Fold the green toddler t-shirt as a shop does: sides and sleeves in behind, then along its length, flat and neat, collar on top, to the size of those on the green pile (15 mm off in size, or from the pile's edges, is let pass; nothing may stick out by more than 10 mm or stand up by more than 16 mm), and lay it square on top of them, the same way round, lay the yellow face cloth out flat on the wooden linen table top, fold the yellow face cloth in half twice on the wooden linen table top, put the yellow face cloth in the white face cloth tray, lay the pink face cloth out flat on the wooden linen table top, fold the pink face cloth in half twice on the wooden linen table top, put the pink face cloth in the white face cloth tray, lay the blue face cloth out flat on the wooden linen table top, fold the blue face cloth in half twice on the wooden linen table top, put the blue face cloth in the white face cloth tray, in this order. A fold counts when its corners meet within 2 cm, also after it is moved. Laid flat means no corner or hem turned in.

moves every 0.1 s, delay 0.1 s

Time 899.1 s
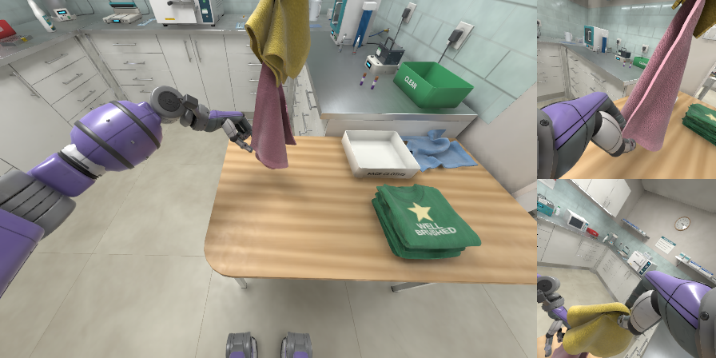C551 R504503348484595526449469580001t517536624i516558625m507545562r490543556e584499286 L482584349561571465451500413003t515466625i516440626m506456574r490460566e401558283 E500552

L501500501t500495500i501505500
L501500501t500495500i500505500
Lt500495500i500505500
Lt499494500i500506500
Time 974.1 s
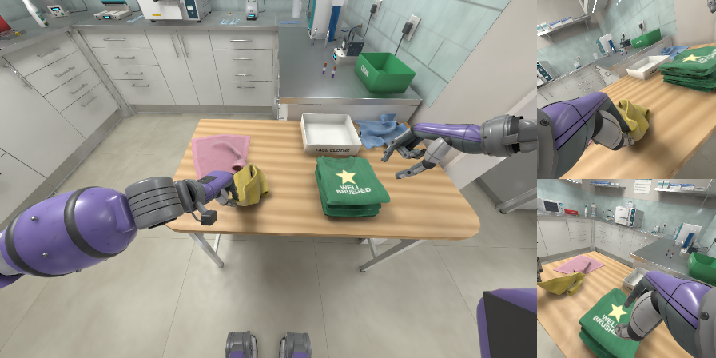C551 R566573319460592495476495597020t515522624i515572626m506544574r490540566e620530230 L471603315523597508474514405000t514461625i517447626m506455563r490457556e384564256 E500552

R509513502499500505500e496533497
R502513503500498505500e494531504
R495512505500496505500e494528507
R489512507500495505500e492528512
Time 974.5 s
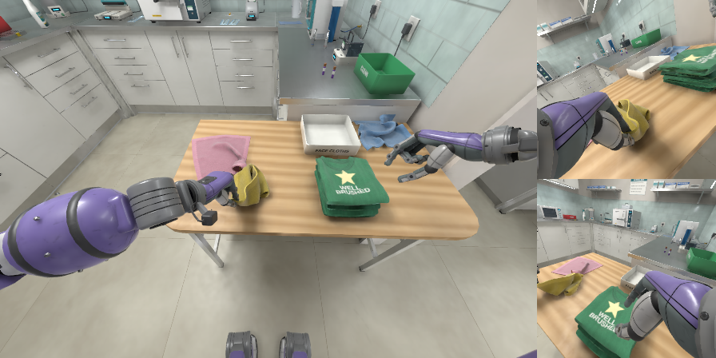C551 R569578321454589494476494597020t515522624i515572626m506544574r490540566e618545229 L471604316523597508474514405000t514461625i517447626m506455563r490457556e384564256 E500552

R484512510501494505500e490529517
R479509513502493504500e489527521
R473509516502491503500e487525527
R468506518502490503500e486521531
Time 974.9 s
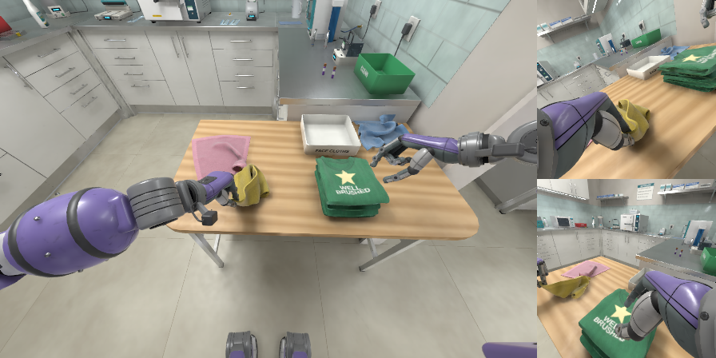C551 R563582324449586491469492595020t515522624i515572626m506544574r490540566e615554235 L471604316523597507474514405000t514461625i517447626m506455563r490457556e384564256 E500552

R464503518502489502500e484516534
R460501519503488500500e483513537
R459497520504488498500e482507539
R457497519504487497500e481504540
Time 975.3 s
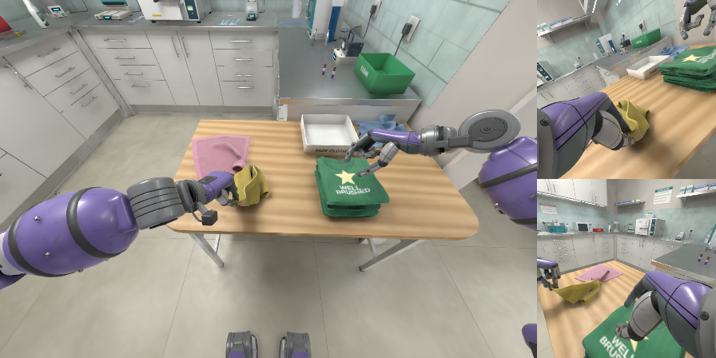C551 R547584332450585485452488587020t515522624i515572626m506544574r490540566e607562253 L471604316523597508474514405000t514461625i517447626m506455563r490457556e384564256 E500552

R459493517505487496500e481498539
R460492516505487494500e481493538
R461489515506487493500e480489538
R464489513506488492500e481486535
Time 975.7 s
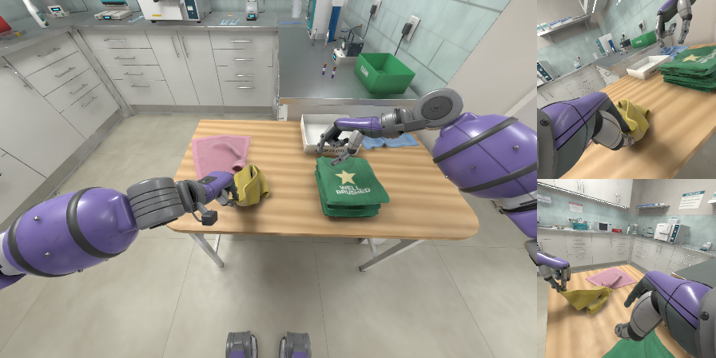C551 R532582338458589481438486577020t515522624i515572626m506544574r490540566e601561265 L471604316523597508474514405000t514461625i517447626m506455563r490457556e384564256 E500552

R468489511506489491500e482484532
R471489510506489490500e482481529
R474489509506490490500e483480526
R478489508506492491500e485480522
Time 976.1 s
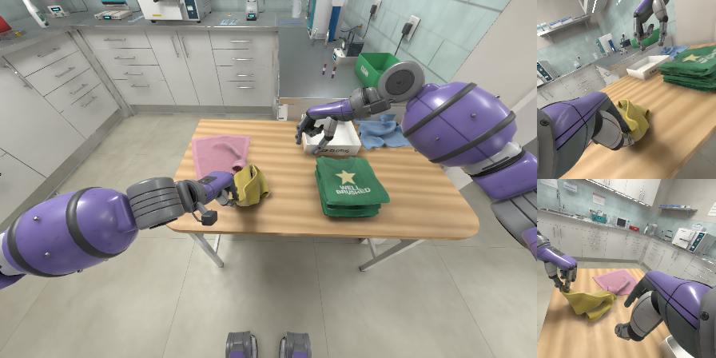C551 R518577344475595483423490562020t515522624i515572626m506544574r490540566e591552282 L471604316523597508474514405000t514461625i517447626m506455563r490457556e384564256 E500552

R482491506505493491500e487482518
R486490506505494492500e487482516
R488492505505495493500e489484513
R490493504504496494500e491486510
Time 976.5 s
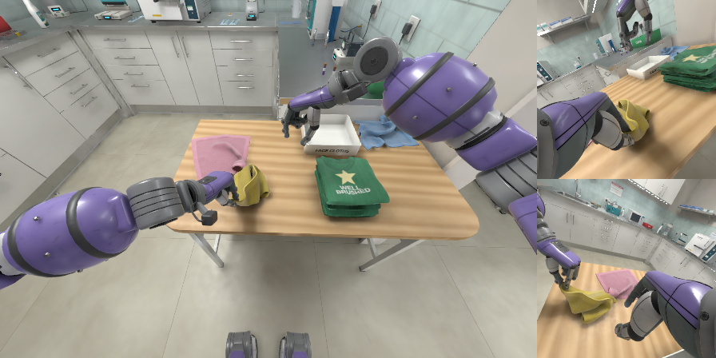C551 R511574347488599489416496554020t515522624i515572626m506544574r490540566e586545289 L471604316523597508474514405000t514461625i517447626m506455563r490457556e384564256 E500552

R494495503503497495500e493489508
R496496503502498496500e495492505
R498498502e497495503
R499499501501499499500
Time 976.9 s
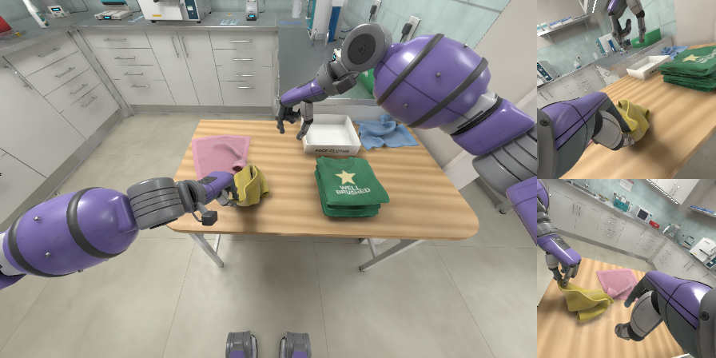C551 R509572348495600492414500551020t515522624i515572626m506544574r490540566e584542291 L471604316523597508474514405000t514461625i517447626m506455563r490457556e384564256 E500552

hold
hold
R494503500500499500500
R488507502501497500500t500501500i500498500
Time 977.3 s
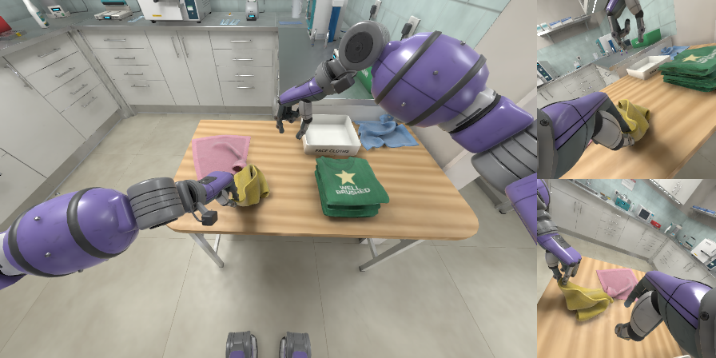C551 R509572348496600493413500550020t515522624i515572626m506544574r490540566e583541291 L471604316523597508474514405000t514461625i517447626m506455563r490457556e384564256 E500552

R482512503501495500500i499499500
R481514504502494499500i500499500
R479517504502493499500
R478519504502493499500i500499500
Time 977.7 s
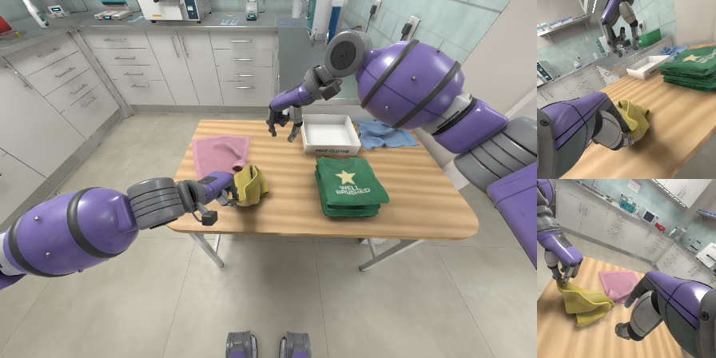C551 R502577350497600494410500544019t515523624i515571626m506544574r490540566e577544294 L471604316523597508474514405000t514461625i517447626m506455563r490457556e384564256 E500552

R477522503502493500500t500501500
R478523503502492500500
R479525503502492499500t500505499i500494499m500500499r500500499
R479526504502492499500t500501500i500499500m500499500r500500499
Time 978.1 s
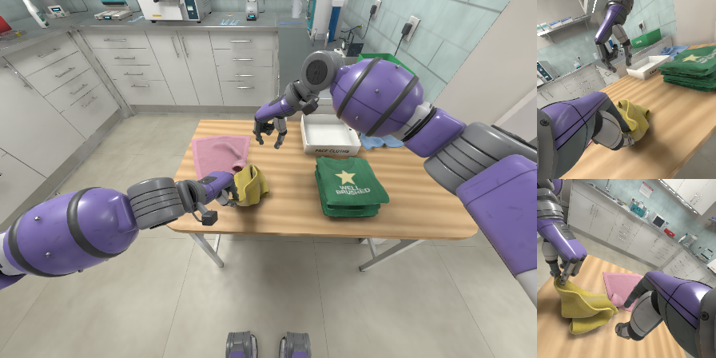C551 R494584351498600496406500535018t515524624i515570626m506544574r490540566e570547296 L471604316523597508474514405000t514461625i517447626m506455563r490457556e384564256 E500552

R479527503502493499500m500500501r501500500
R481527503502494500500t500499500i500501500m500500501r500500501
R485528502502495500500
R491527501502496500500e489509500
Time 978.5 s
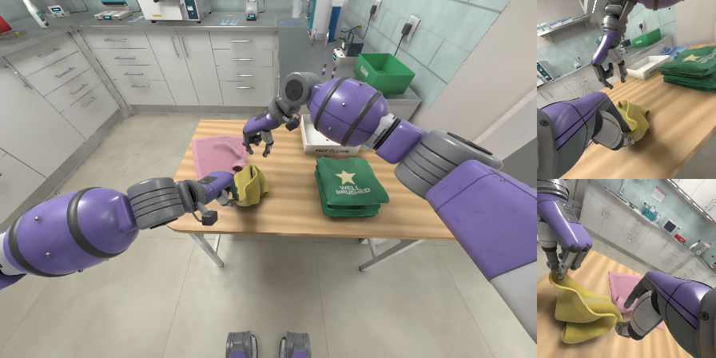C551 R485597353500600499403500524016t515525624i515568625m506543575r490540566e560553298 L471604316523597508474514405000t514461625i517447626m506455563r490457556e384564256 E500552

R495527500
R499523501
R500521500
R500517500500500500500
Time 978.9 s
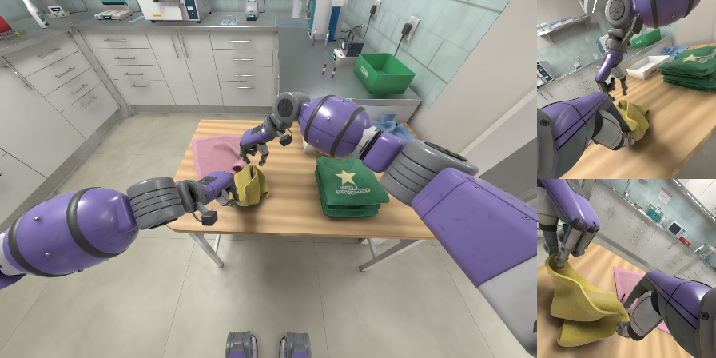C551 R483606353500600500402500521015t515525624i516568625m506543575r490540567e558556297 L471604316523597508474514405000t514461625i517447626m506455563r490457556e384564256 E500552

R500510500
R500504500
hold
hold
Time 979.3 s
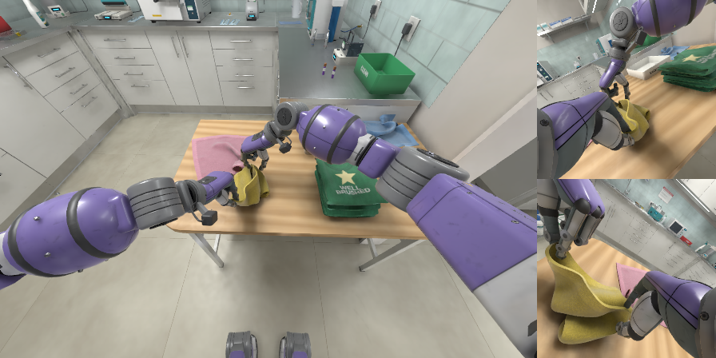C551 R483611353500600500402500521015t515525624i516568625m506543575r490540567e556558296 L471604316523597508474514405000t514461625i517447626m506455563r490457556e384564256 E500552

R500499496500498500500t500502500i500498500m500500499r500500499
R501499493500496500500t500506499i500494499m500500498r500500498
R502499491500495500500t500501500i500499500m500500499r500500499
R501499491500495500500m500500501
Rr500500501
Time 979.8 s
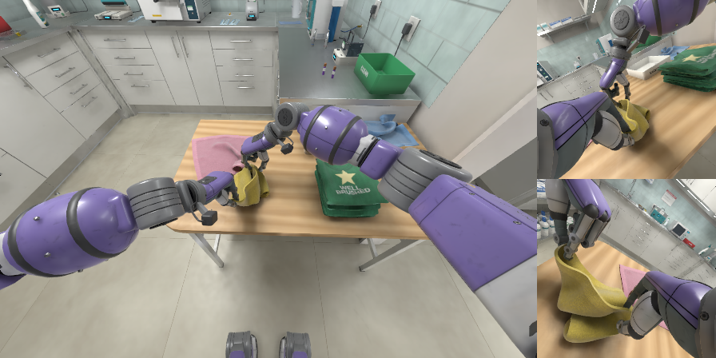C551 R483610351500600500401500517010t515529624i516565625m506543573r490540565e558558296 L471604316523597508474514405000t514461625i517447626m506455563r490457556e384564256 E500552

Ri499501500
hold
hold
Rt501506499i501494499m500500499r500500499
Rt500501500i500498500m500501500r501500500
